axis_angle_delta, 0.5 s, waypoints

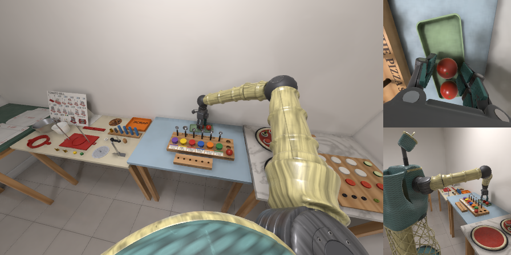R 842 -445 45, 0 0 -100, 58 -81 0, 57. Base. Head -24 41. Camera 128 -36 741, 69 -31 -66, -41 -91 0

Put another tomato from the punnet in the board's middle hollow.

position: 0.0 0.0 -0.3; rotation: -0.16 -0.97 0.17 0.1; gripper: 4.3
base: 0.0 0.0 0.0
head: 0.1 0.0
